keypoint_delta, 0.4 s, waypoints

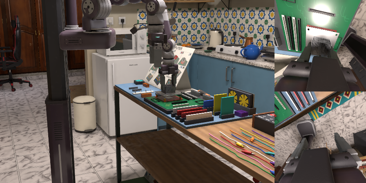R 72 216 1390, 0 100 0, 13 0 -99, 94. L 161 410 1782, 1 100 0, -92 0 -39, 55. Base. Camera 512, 0 24 97, 100 1 0

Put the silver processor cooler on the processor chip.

R500500500500500499500500499 L502499501509500503490500495 B500500500
